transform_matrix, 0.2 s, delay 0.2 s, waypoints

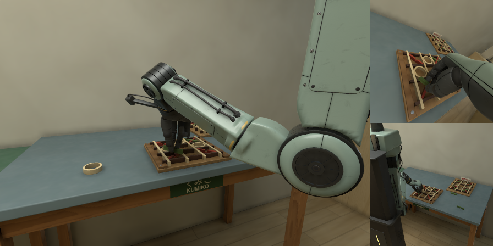R 492 48 62, 11 -3 -99, 62 -78 10, 4, tips 20 45 148, 30 69 150, 8 67 150, -14 51 71. Base. Camera -47 322 278, 84 -50 -22, -51 -86 0
matrix: 0.779 0.617 0.112 0.492 0.624 -0.781 -0.034 0.048 0.066 0.096 -0.993 0.062; gripper: 0.004; thumb: 0.020 0.045 0.148; index: 0.030 0.069 0.150; middle: 0.008 0.067 0.150; ring: -0.014 0.051 0.071
base: 0.000 0.000 0.000

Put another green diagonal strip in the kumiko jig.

matrix: 0.770 0.628 0.108 0.492 0.633 -0.774 -0.016 0.048 0.074 0.080 -0.994 0.058; gripper: 0.000; thumb: 0.020 0.050 0.147; index: 0.031 0.068 0.150; middle: 0.008 0.064 0.149; ring: -0.014 0.050 0.072
